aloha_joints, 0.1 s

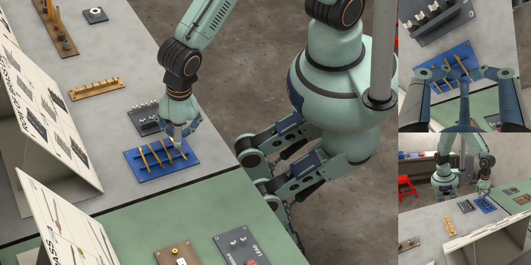R joints -31 26 97 -8 48 -103, 420 263 847, 0 -1 -100, -76 65 -1, 17, tips 0 -16 132, 14 8 133, -14 8 132. Torso joints 174. Camera 615 1378 2005, -15 -69 -71, -98 18 4
[-0.548, 0.454, 1.691, -0.143, 0.842, -1.796, 0.12, 0.000, -0.016, 0.132, 0.014, 0.008, 0.133, -0.014, 0.008, 0.132, 0.174]

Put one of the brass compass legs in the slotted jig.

[-0.555, 0.475, 1.678, -0.145, 0.833, -1.785, 0.12, 0.000, -0.016, 0.132, 0.015, 0.008, 0.132, -0.015, 0.008, 0.132, 0.174]
